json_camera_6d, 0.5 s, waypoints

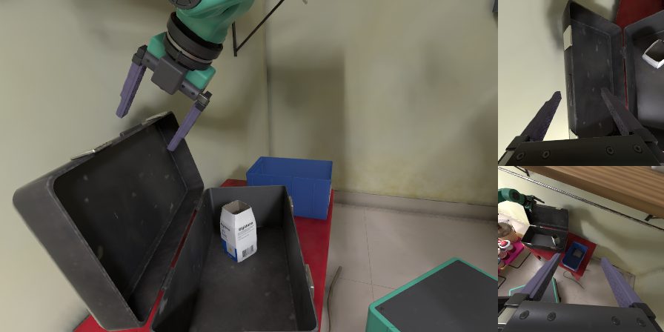R 356 -519 616, -69 68 24, -5 -38 92, 80. L -158 -63 415, -57 59 58, 80 56 22, 80. Camera 847, -5 -93 -36
{"right": {"position": [0.356, -0.519, 0.616], "rotation": [-0.720, -0.627, -0.298, -0.052, -0.379, 0.924], "gripper": 0.080}, "left": {"position": [-0.158, -0.063, 0.415], "rotation": [0.194, -0.588, 0.785, 0.801, 0.557, 0.219], "gripper": 0.080}}

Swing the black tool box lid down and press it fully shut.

{"right": {"position": [0.356, -0.519, 0.616], "rotation": [-0.719, -0.628, -0.299, -0.052, -0.380, 0.924], "gripper": 0.080}, "left": {"position": [-0.170, -0.064, 0.414], "rotation": [0.214, -0.570, 0.793, 0.787, 0.582, 0.206], "gripper": 0.080}}
